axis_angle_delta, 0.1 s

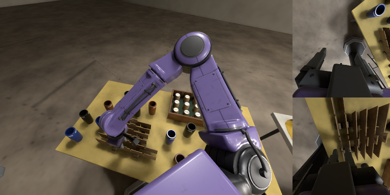R 348 -28 137, 0 0 -100, 70 -71 0, 24. L 379 377 302, 0 0 -100, 0 -100 0, 94. Base. Head -29 49. Camera 118 -38 701, 58 -32 -75, -48 -87 0

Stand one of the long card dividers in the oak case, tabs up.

right position: 0.0 0.0 -3.6; rotation: 0.22 -0.95 -0.21 0.2
left position: 0.0 0.0 0.0
base: 0.0 0.0 0.0
head: 0.1 0.0
